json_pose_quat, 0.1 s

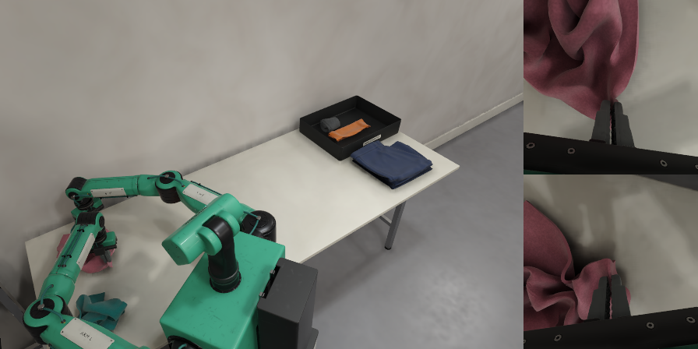R 818 -206 898, 0 1 -100, -18 -98 -1, 4. L 654 -92 896, 2 2 -100, -78 -62 -2, 4. Base. Camera -265 442 2039, 32 -69 -65, -92 -40 -3
{"right": {"position": [0.818, -0.206, 0.898], "rotation": [0.007, -0.996, 0.089, 0.000], "gripper": 0.004}, "left": {"position": [0.654, -0.092, 0.896], "rotation": [0.010, -0.901, 0.434, -0.004], "gripper": 0.004}, "base": [0.000, 0.000, 0.000]}

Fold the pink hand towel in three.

{"right": {"position": [0.815, -0.213, 0.916], "rotation": [0.013, -0.992, 0.128, -0.001], "gripper": 0.006}, "left": {"position": [0.650, -0.092, 0.916], "rotation": [0.011, -0.907, 0.422, -0.003], "gripper": 0.000}}
